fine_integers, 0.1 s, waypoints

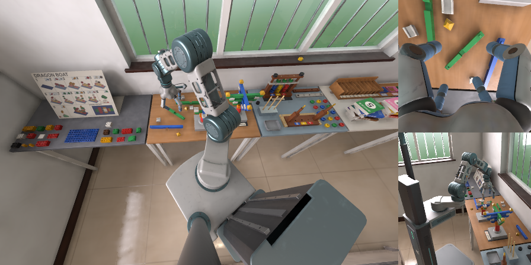R 564 -79 861, 0 -1 -100, -28 96 0, 92, tips 0 -72 158, 69 0 158, 0 39 157, -72 0 158. Base. Head -36 61. Camera -7 124 1530, 39 -29 -88, -59 -80 0
56391,-7891,86085,4456,-31061,85,9165,0,-7175,15750,6911,0,15762,0,3889,15724,-7220,0,15765,0,0,0,-6362,10665

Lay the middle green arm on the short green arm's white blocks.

56400,-7899,86159,4457,-31130,220,7453,0,-5233,15756,5024,0,15767,0,3956,15737,-5311,0,15763,0,0,-5,-6282,10665
